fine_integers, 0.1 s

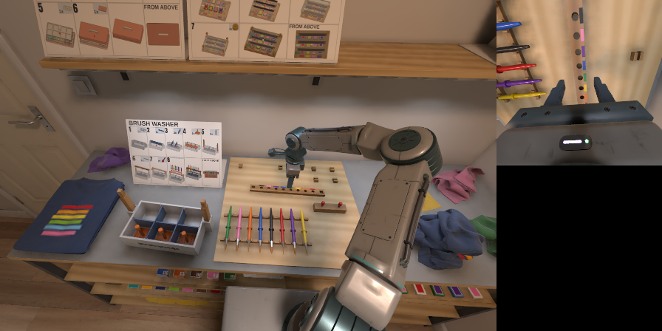R 612 6 92, 0 1 -100, 100 -4 0, 56. Base. Camera 4 154 802, 69 3 -72, 5 -100 0
61245,618,9237,-22632,-21694,-18,5580,0,0,0

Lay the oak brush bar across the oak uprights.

61300,621,7626,-22634,-21699,-21,5580,14,4,-2
